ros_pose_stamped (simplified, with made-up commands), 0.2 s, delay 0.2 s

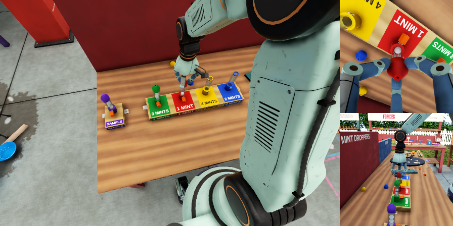R 444 24 150, 0 -1 -100, -1 100 -1, 26, tips 0 -19 145, 19 12 145, -19 12 146. Base. Head -14 62. Camera 33 194 685, 46 -11 -88, -24 -97 0
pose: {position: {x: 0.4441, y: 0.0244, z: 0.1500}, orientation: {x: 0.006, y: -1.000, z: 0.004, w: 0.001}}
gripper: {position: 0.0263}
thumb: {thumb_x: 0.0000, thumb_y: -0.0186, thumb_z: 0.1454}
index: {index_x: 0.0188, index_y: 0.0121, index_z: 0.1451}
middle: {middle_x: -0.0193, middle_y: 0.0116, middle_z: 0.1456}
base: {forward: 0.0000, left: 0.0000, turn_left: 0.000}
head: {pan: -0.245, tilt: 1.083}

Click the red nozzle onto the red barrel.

pose: {position: {x: 0.4441, y: 0.0244, z: 0.1506}, orientation: {x: 0.006, y: -1.000, z: 0.004, w: 0.002}}
gripper: {position: 0.0205}
thumb: {thumb_x: 0.0000, thumb_y: -0.0198, thumb_z: 0.1456}
index: {index_x: 0.0200, index_y: 0.0121, index_z: 0.1452}
middle: {middle_x: -0.0203, middle_y: 0.0117, middle_z: 0.1458}
base: {forward: 0.0001, left: 0.0000, turn_left: 0.000}
head: {pan: -0.242, tilt: 1.083}
